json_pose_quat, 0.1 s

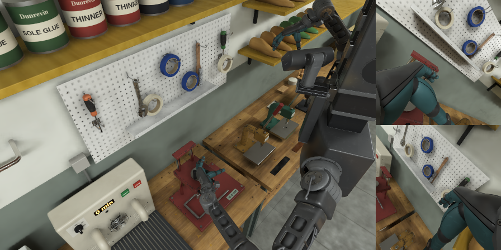R 256 -381 815, 0 0 -100, 100 0 0, 96, tips 15 -12 123, 21 106 124, 4 106 125, -13 107 122. L 462 130 421, -23 -94 -24, -97 24 -4, 96, tips 17 11 123, 23 -106 124, 6 -106 125, -10 -41 69. Base. Camera 255 823 1366, 31 -66 -68, -92 -38 -5
{"right": {"position": [0.256, -0.381, 0.815], "rotation": [0.000, 0.707, 0.707, 0.000], "gripper": 0.096, "thumb": [0.015, -0.012, 0.123], "index": [0.021, 0.106, 0.124], "middle": [0.004, 0.106, 0.125], "ring": [-0.013, 0.107, 0.122]}, "left": {"position": [0.462, 0.130, 0.421], "rotation": [0.477, 0.476, -0.627, 0.391], "gripper": 0.096, "thumb": [0.017, 0.011, 0.123], "index": [0.023, -0.106, 0.124], "middle": [0.006, -0.106, 0.125], "ring": [-0.010, -0.041, 0.069]}, "base": [0.000, 0.000, 0.000]}

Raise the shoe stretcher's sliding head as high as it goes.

{"left": {"position": [0.460, 0.132, 0.419], "rotation": [0.464, 0.479, -0.633, 0.392], "gripper": 0.088, "thumb": [0.015, 0.002, 0.124], "index": [0.023, -0.096, 0.125], "middle": [0.006, -0.098, 0.125], "ring": [-0.010, -0.040, 0.066]}}
